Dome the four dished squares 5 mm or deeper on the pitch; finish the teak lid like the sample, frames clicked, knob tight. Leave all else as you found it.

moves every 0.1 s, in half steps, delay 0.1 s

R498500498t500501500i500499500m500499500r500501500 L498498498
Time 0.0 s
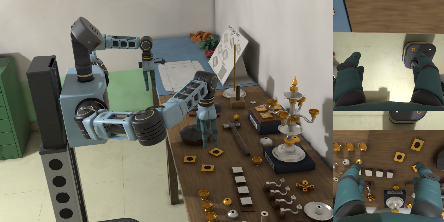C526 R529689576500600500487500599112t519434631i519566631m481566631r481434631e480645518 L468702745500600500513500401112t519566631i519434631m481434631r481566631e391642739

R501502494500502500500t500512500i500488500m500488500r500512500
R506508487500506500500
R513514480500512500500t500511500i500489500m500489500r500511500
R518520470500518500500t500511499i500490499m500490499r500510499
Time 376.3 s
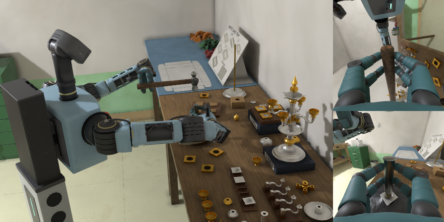C526 R524703652462503593593497538014t518486631i519517630m481516630r481485630e513664542 L468660655505501400525597503019t519516630i519481630m481485630r481519631e398686684

L515604496497502536500e487534492
L557798500497500609500i501546465m501546464r501451458e479584475
L563836501499500623500e501578462
R501504496 L521636497501500549500e500530486
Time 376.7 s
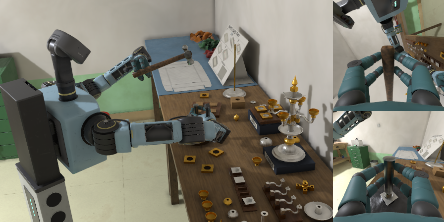C526 R524703652462502593593497538014t518486631i519517630m481516630r481485630e513664543 L468659655505501400527596502019t518516630i519481630m481483630r481517631e398686684

R499504496 L473382494502500456500i501547463m501545464r501450458e496474514
R499502496 L440198496504498387500i501546464m501547462e508426529
L432168496502500371500i501547463m501543465r501449457e533404523
R499500496 L468366497500500443500e515464508
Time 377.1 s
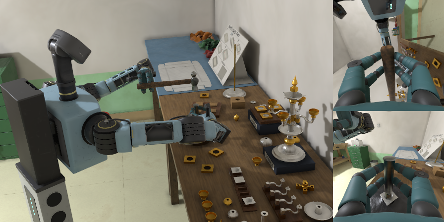C526 R524703652462503593593497538014t518486631i519517630m481516630r481485630e513664542 L468660655505501400525597502019t518516630i519481630m481485630r481519631e398686684

L517604496497500536500e487534492
R500502498 L557798500497500609500i501546464m501546463r501451458e482584473
L563836501499500623500e503578462
R500504498 L519636497501502549500e500530484
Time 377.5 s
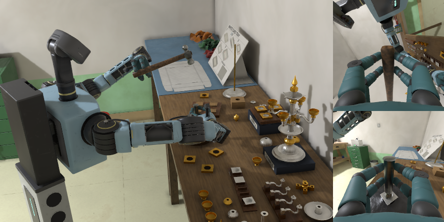C526 R524703652462503593593497538014t518486631i519517630m481516630r481485630e513664542 L468659655505501400527596502019t518516630i519481630m481483630r481517631e398686684

L477414493503500468500e494482511
R499502496 L473388494504500460500
L494490497503500496500i501547463m501543465
L510568499501500520500
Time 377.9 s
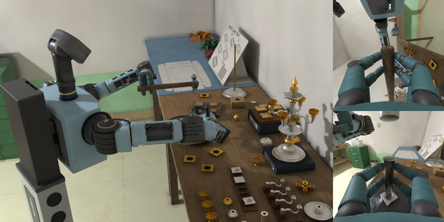C526 R524703652462503593593497538014t518486631i519517630m481516630r481485630e513664543 L469667654505502400515599502019t518517630i519482630m481483630r481518631e397688683

R500502498498500500500 L512556500499500518500
hold
R499504496
R499502496 L498498498501500494500
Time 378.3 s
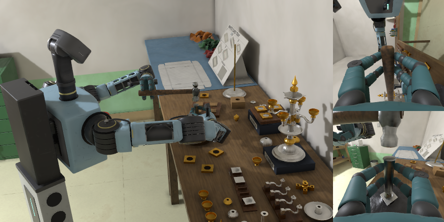C526 R524703652462503593593498538014t518486631i519517630m481516630r481485630e513664542 L470676655505502400504600502019t518516630i519481630m481484630r481518631e397690682

hold
hold
hold
L487424494500500470500
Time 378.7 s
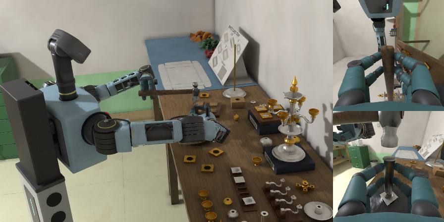C526 R524703652462503593593497538014t518486631i519517630m481516630r481485630e513664542 L470676655505502400504600503019t518516630i519481630m481484630r481518631e397690682

L473346492500500441500e502464516
L457252492499500405500e519434521
L450236493501500395500e536418515
L479400495498500457500e514474504
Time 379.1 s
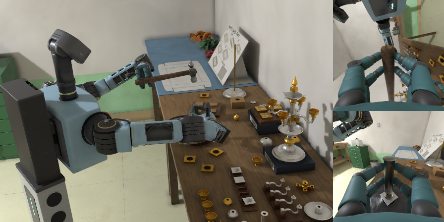C526 R524703652462503593593497538014t518486631i519517630m481516630r481485630e513664542 L467656654505502400529596503019t518516630i519481630m481484630r481519631e398685684

L519622497498500542500e485540490
R500504498 L557806500496500611500e480588473
L560840502497500623500e503580462
L519638497499500548500e500532486
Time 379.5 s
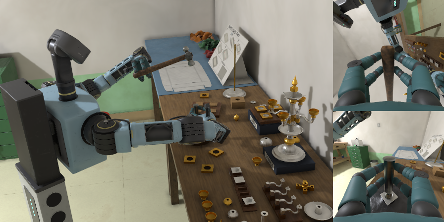C526 R524703652462503593593497538014t518486631i519517630m481516630r481485630e513664542 L468660654505501400526597503019t518516630i519481630m481483630r481517631e398686684

L473384494502500456500e496474514
L442198496506498390500i500546464m500547463e506424531
R499502496 L434168497504500373500m500543466r500449457e533402525
L468366495502500446500e515464508
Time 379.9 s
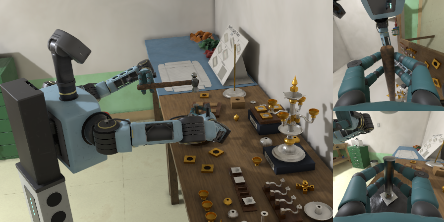C526 R524703652462503593593498538014t518486631i519517630m481516630r481485630e513664542 L468660654505501400524597502019t518516630i519481630m481485630r481519631e398686684

L515606496499500536500e489536490
L557800500497500609500t501469483m500546464r500451457e482586471
L561838501497500623500e503580462
R498504498 L519638497499500550500e500532486
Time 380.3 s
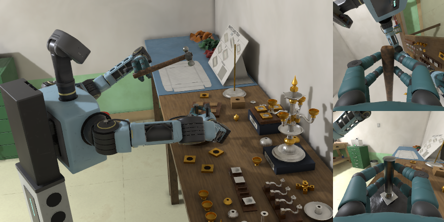C526 R524703652462503593593497538014t518486631i519517630m481516630r481485630e513664543 L468660654506502400526597503019t518516630i519481630m481483630r481517631e398686684

R499504496 L473382494502500456500e496474514
R497502495 L442198496506498390500m500548463r500453459e510424530
L434168497504500373500t500471484i500548462m500544465r500449457e533402525
L468366495502502446500e515462508
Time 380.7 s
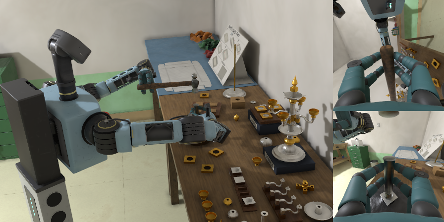C526 R524703652462503593593497538014t518486631i519517630m481516630r481485630e513664542 L468660654506502400524597503019t519516630i519480631m481484630r481519631e398686684

L515606496499500536500e487534492
R500502498 L557800500497500609500e482586471
L561838501497498623500e503580462
R500504498 L519636497499500548500e500532484
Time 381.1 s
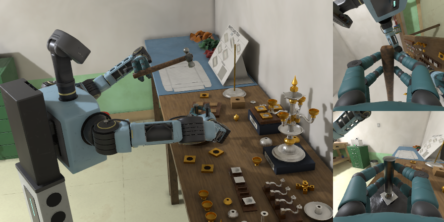C526 R524703652462503593593497538014t518486631i519517630m481516630r481485630e513664542 L468660654506502400525597503019t519516630i519481630m481483630r481517631e398686684

R499504496 L473382494502500456500e496474514
R497502495 L442198496504500389500t500469482i500546464m500548462e510422532
L434168497504500373500t499471483i500548463m500543466e533404525
L468366495502502446500e515462508
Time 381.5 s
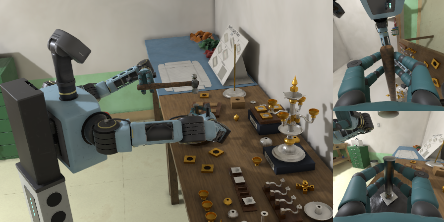C526 R524703652462503593593497538014t518486631i519517630m481516630r481485630e513664542 L468660654506502400524597503019t519516630i519481630m481485630r481519631e398686684

L515604496499500536500e487536490
L555798500497500609500t500469483i500546464m500546464r500451456e482584473
R500504500 L560838502497498623500e503580462
L519638497499500548500e500532486
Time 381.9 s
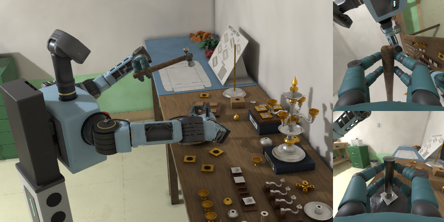C526 R524703652462503593593497538014t518486631i519517630m481516630r481485630e513664543 L468660654505502400525597503019t518516630i519481630m481483630r481517631e398686684

L473382494502500456500e496476514
L442198496506500390500m500548462r500453458e510424530
R499502496 L436166497504500373500t500471484i500548463m500544465e533404523
L468366495502500446500e515464508
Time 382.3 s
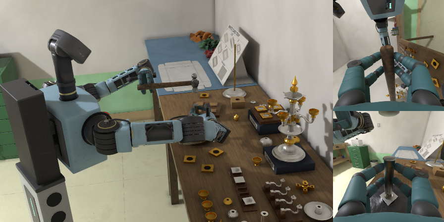C526 R524703652462503593593497538014t518486631i519517630m481516630r481485630e513664542 L468660654505502400523597503019t518516630i519481630m481484630r481519631e398686684

L515606496497500536500e487536492
L554800502495500608500t500470483m500546463r500451457e480586473
L560838502497500623500e503578462
R498504498 L519638497499500548500e500530486
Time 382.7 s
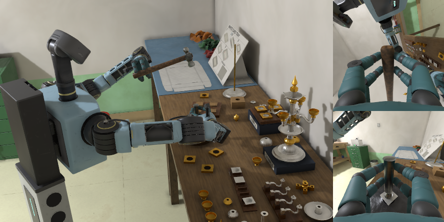C526 R524703652462503593593497538014t518486631i519517630m481516630r481485630e513664543 L468660654506502400525597503019t518516630i519481631m481483631r481517631e398686684

L473382494504500456500e496474514
R497502495 L442198496506500388500t501469483i500546464r500453459e510424530
L434166497504500373500t500471484i500548463m500543466r500449457e535404523
R499500496 L468366495500502445500e515462508
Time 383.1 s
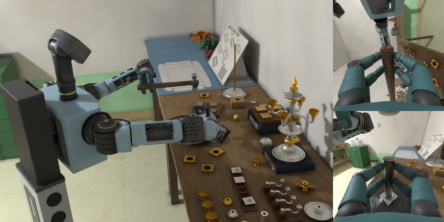C526 R524703652462503593593497538014t518486631i519517630m481516630r481485630e513664542 L468660654506502400523597504019t518516630i519481630m481484630r481519631e398686684

L515606496497500536500e487536492
R498502498 L557800500497498609500m500546463e480586473
R500504500 L561838501497498623500e503580462
L519636497499500550500e500532484
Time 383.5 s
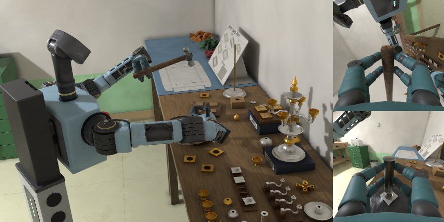C526 R524703652462503593593497538014t518486631i519517630m481516630r481485630e513664542 L468660654506502400525597504019t518516630i519481631m481483630r481517631e398686684

L473382494502502456500e496474512
R497502495 L442198496506500388500t501469483i500546464r500453458e510424530
L434168497504500373500i500548462m500543466r500449456e533404525
R498500498 L468366495502500446500e513464508
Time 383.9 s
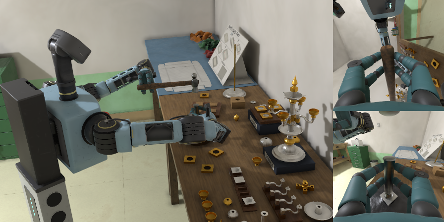C526 R524703652462503593593497538014t518486631i519517630m481516630r481485630e513664542 L468660654505502400523597503019t518516630i519481630m481485630r481519631e398686684

L515606496499500536500e487534492
R498502498 L557800500497500609500i500546463m500546464e482582473
L560838502497500623500e504580460
R498504498 L518636499499500548500e500532484
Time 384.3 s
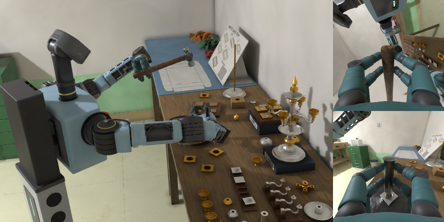C526 R524703652462503593593497538014t518486631i519517630m481516630r481485630e513664542 L468660654506503400525597504019t518516630i519481631m481483630r481517631e398686684

L477412495503500468500e492482511
R499502496 L473384494504500460500i500546464m500548463r500453459e490476517
L490482497503500494500t500471484i500548462m500544465r500450457e499496504
R498500498 L508560499499500518500e505512493
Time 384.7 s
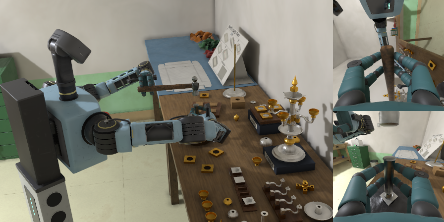C526 R524703652462503593593497538014t518486631i519517630m481516630r481485630e513664542 L469668654505503400514599504019t518516630i519481630m481483630r481517630e397688683

R498502500 L510550499
R498502498
hold
hold
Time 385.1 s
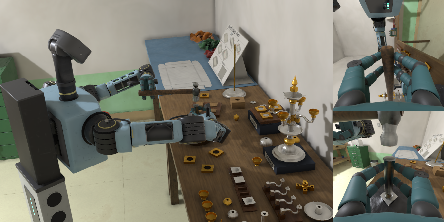C526 R524703652462503593593497538014t518486631i519517630m481516630r481485630e513664542 L470676654505503400504600503019t518516630i519481630m481483630r481518631e397689682

hold
R498504498 L498472500
R498500498 L498444502500498498500
R498478498 L496420514503488507500
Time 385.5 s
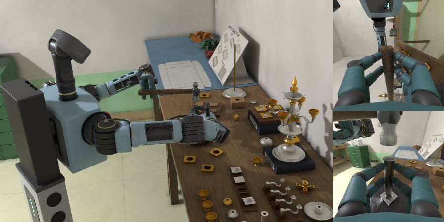C526 R524703652462503593593497538014t518486631i519517630m481516630r481485630e513664542 L470674654505503400504600503019t518516630i519481630m481483630r481518631e397689683

R498454498 L494422531507476519500
R498434498 L489456551512460532500
R494432497 L485500563514450542500e421472533
R494452497 L484534570515444549500
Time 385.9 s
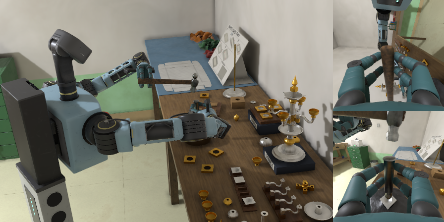C526 R524697652462504593593498538014t518486631i519517630m481516630r481485630e513660541 L470664660519510402488599508019t518516630i519481630m481483630r481518631e393684686

L485550575517442553500
L487552577519440553500
L489552575521440553500
L490550573521440553500
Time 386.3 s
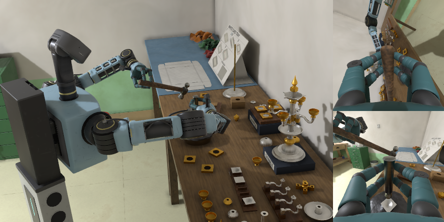C526 R524693652462504593593497538014t518486631i519517630m481516630r481485630e513657539 L469673673544529415454589507019t518516630i519481630m481483630r481518631e378680691

L488550571521442553500
L490550573521442553500
L490552573521442553500
L492550574521440553500
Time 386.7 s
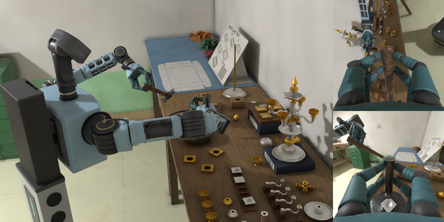C526 R524693652462504593593497538014t518486631i519517630m481516630r481485630e513657539 L467682686556554437427568495019t518516630i519481630m481483630r481518631e369674692

L492550572521440553500
L494550572523440554500
L494550570522442556500
L496552570522442556500e550474507
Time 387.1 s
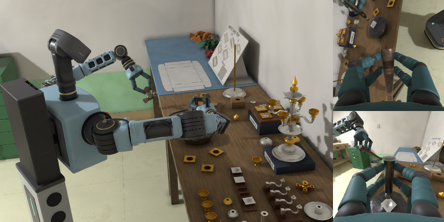C526 R524693652462504593593497538014t518486631i519517630m481516630r481485630e513657539 L466692699552577463414544472019t518516630i519481630m481483630r481517631e368670693

L496552572522440558500
L496552572524440558500
L496550572524440558500i500547463m500546463r500451457
L498550570522442558500
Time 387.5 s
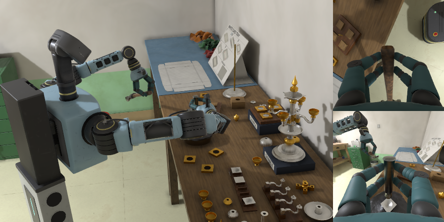C526 R524693652462504593593497538014t518486631i519517630m481516630r481485630e513657539 L465702713532594486418520446019t518516630i519481630m481483630r481517631e376667693

L499548566520446555500
L498540554520454547500
L498528540517466537500
L497516520513480524500
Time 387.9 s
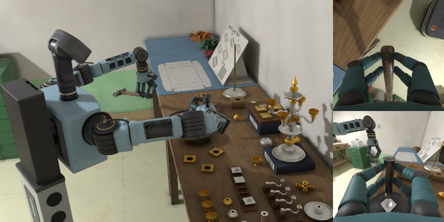C526 R524693652462504593593497538014t518486631i519517630m481516630r481485630e513657539 L465711725505600500435503424019t518516630i519481630m481483630r481517631e391665691

hold
L498500498
hold
hold
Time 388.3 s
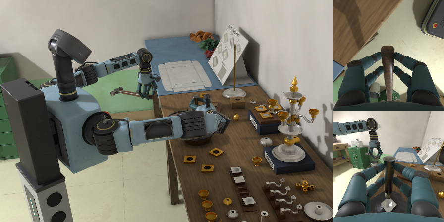C526 R524693652462504593593497538014t518486631i519517630m481516630r481485630e513657539 L464712727498600504439502421019t518516630i519481630m481483631r481517631e397665689

hold
B500499497
B501498490
B503497478
B504495466
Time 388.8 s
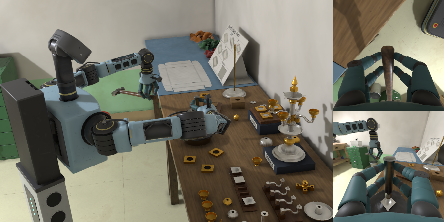C526 R525693650464504593593497536014t518486631i519517630m481516630r481485630e513657538 L468712725499600504438502422019t518516630i519481630m481483631r481517631e399665689

B505494455
Rt501528485i499458470m499457466 B506492446
B507491437
B507489430
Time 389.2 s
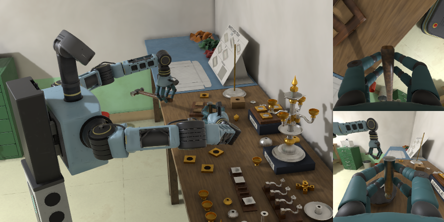C526 R539693630477504597597497523014t519486631i519517630m481516630r481485630e512657522 L493712713499600504427502431019t518516630i519481630m481483631r481517631e417665687

R499496496 B507488425
B508488422
B508488420
B508488419
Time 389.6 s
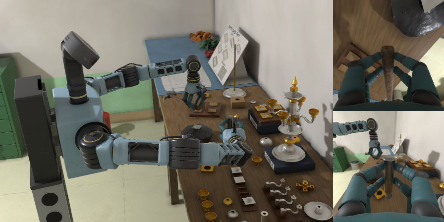C526 R555693594499504600600497501014t519486631i519517630m481516630r481485630e505657496 L528712685500600504414502449019t518516630i519481630m481483631r481517631e447665678

B508488421
B508489425
B507490431
B506491439
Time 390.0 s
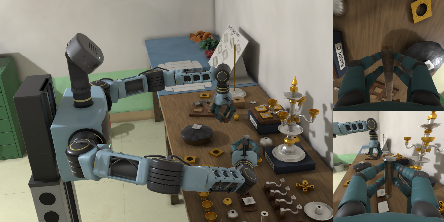C526 R563693555522504597598497478014t519486631i519517630m481516630r481485630e491657471 L557712650501600504405502470019t518516630i519481630m481483631r481517631e477665661

B506492447
B505493457
B504495467
L496496501506498501500 B502497479
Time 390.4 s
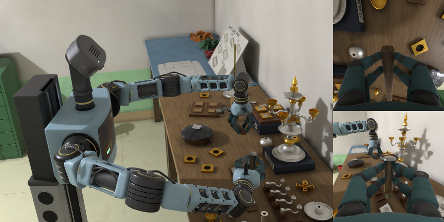C526 R563693529536504593593497464014t519486631i519517630m481516630r481485630e478657455 L571712624501600504401502484019t518516630i519481630m481483631r481517631e495665645

B501499490
hold
hold
hold
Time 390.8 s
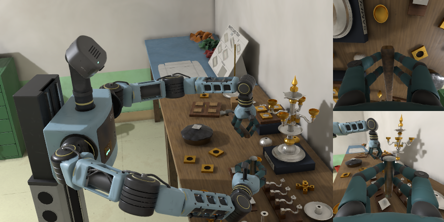C526 R562693525539504592592497461014t519486631i519517630m481516630r481485630e475657452 L573712619501600505401502486019t518516630i519481630m481483631r481517631e499665640

hold
hold
hold
hold
L496520501502500498500
